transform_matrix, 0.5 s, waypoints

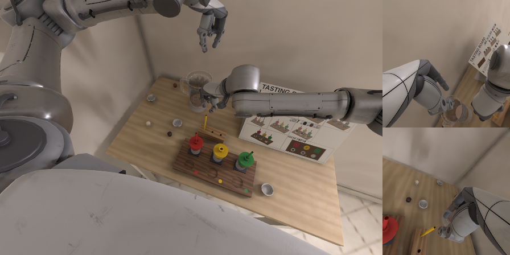R 529 106 221, 0 0 -100, 45 89 0, 11, tips 15 31 134, 16 70 136, 7 47 80, -11 44 71. L 584 136 453, 0 0 -100, -86 50 0, 12, tips 15 -31 134, 17 -71 135, 7 -47 80, -11 -44 71. Base. Head 21 58. Camera 121 26 726, 49 18 -85, 35 -94 0
right matrix: -0.895 0.446 -0.001 0.529 0.446 0.895 -0.001 0.106 0.000 -0.001 -1.000 0.221; gripper: 0.011; thumb: 0.015 0.031 0.134; index: 0.016 0.070 0.136; middle: 0.007 0.047 0.080; ring: -0.011 0.044 0.071
left matrix: -0.503 -0.864 0.000 0.584 -0.864 0.503 0.002 0.136 -0.002 0.001 -1.000 0.453; gripper: 0.012; thumb: 0.015 -0.031 0.134; index: 0.017 -0.071 0.135; middle: 0.007 -0.047 0.080; ring: -0.011 -0.044 0.071
base: 0.000 0.000 0.000
head: 0.361 1.017

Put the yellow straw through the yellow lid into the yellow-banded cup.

right matrix: -0.895 0.445 -0.002 0.528 0.445 0.895 -0.003 0.105 0.001 -0.004 -1.000 0.192; gripper: 0.012; index: 0.016 0.070 0.135; middle: 0.007 0.047 0.079
left matrix: -0.503 -0.864 0.000 0.584 -0.864 0.503 0.003 0.136 -0.003 0.001 -1.000 0.453; thumb: 0.015 -0.030 0.134; ring: -0.011 -0.043 0.071
head: 0.359 1.015
